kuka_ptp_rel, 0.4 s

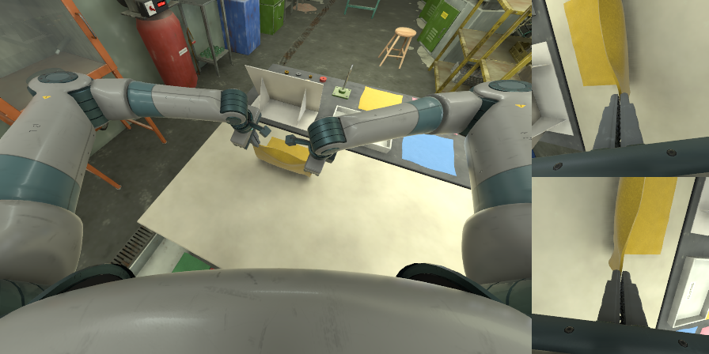R joints 84 37 -102 134 56 -96 34, 511 -180 1035, 37 -17 -91, 83 -39 41, 3. L joints 84 28 -99 114 59 -71 -23, 614 37 1034, 37 -17 -91, -83 38 -41, 3. Torso joints 853. Base. Head 0 58. Camera 126 0 1563, 53 0 -85, 0 -100 0

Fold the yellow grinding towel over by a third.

R: PTP_REL {A1 -5.88, A2 -2.85, A3 -1.77, A4 1.62, A5 -2.67, A6 -0.26, A7 5.24}
R: GRIP(0.0)
L: PTP_REL {A1 -3.72, A2 1.99, A3 -2.46, A4 4.22, A5 -2.21, A6 -1.26, A7 2.49}
L: GRIP(0.0)
